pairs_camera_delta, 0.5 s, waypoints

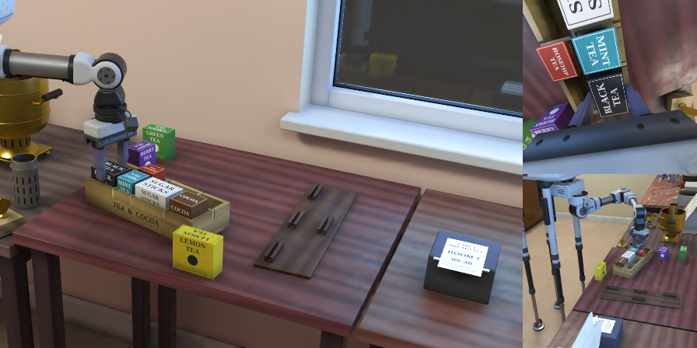R -327 -9 1606, -6 91 40, -59 29 -75, 53. Base. Camera 750, 5 -91 -41

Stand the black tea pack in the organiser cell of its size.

position x=+0 y=+0 z=+0 grip=+15 | base forward=+0 left=+0 turn_left=+0.0
